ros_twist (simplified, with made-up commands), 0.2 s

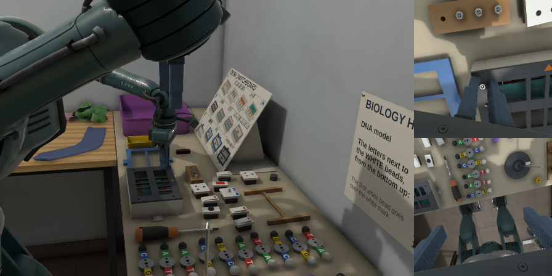R 349 -51 389, 0 0 -100, 0 -100 0, 110. L 398 362 63, 0 0 -100, -38 -93 0, 15. Base. Camera 244 -726 562, 24 91 -35, 97 -24 4

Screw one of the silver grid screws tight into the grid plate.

right_twist: {linear: {x: 0.000, y: 0.000, z: 0.000}, angular: {x: 0.00, y: 0.00, z: 0.00}}
right_gripper: {position: 0.110}
left_twist: {linear: {x: 0.000, y: -0.001, z: 0.000}, angular: {x: 0.01, y: 0.00, z: 2.07}}
left_gripper: {position: 0.015}
cmd_vel: {linear: {x: 0.000, y: 0.000}, angular: {z: 0.00}}
